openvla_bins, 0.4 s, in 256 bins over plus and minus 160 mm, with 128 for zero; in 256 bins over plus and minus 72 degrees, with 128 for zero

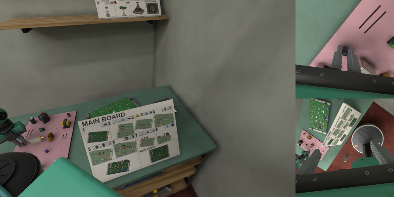R 120 -241 202, -13 65 75, 86 45 -24, 110. L -679 239 696, -1 77 64, 69 -46 55, 11. Base. Camera 1445, 0 -76 -65

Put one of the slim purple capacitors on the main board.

128 128 128 128 128 128 255 130 110 114 128 128 128 0 128 128 128
